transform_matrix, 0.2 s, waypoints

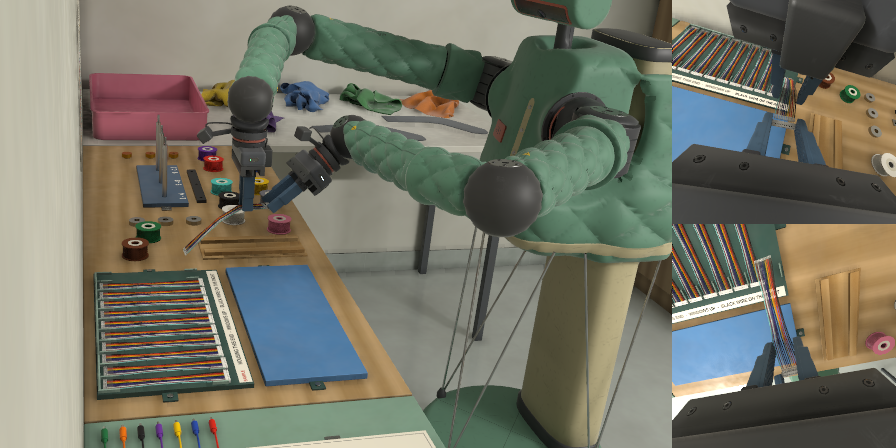R 783 136 946, 0 0 -100, 0 -100 0, 26. L 730 133 943, 77 6 -64, 7 -100 -1, 32. Base. Camera 1077 1688 1545, -28 -89 -37, -96 26 9
right matrix: 1.000 0.004 -0.004 0.783 0.004 -1.000 -0.005 0.136 -0.004 0.005 -1.000 0.946; gripper: 0.026
left matrix: 0.640 0.071 0.765 0.730 0.036 -0.997 0.062 0.133 0.768 -0.013 -0.641 0.943; gripper: 0.032
base: 0.000 0.000 0.000

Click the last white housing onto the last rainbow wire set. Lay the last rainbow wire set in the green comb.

right matrix: 1.000 0.004 -0.004 0.783 0.004 -1.000 -0.004 0.136 -0.004 0.004 -1.000 0.946; gripper: 0.000
left matrix: 0.640 0.071 0.765 0.733 0.036 -0.997 0.062 0.132 0.768 -0.013 -0.641 0.944; gripper: 0.022
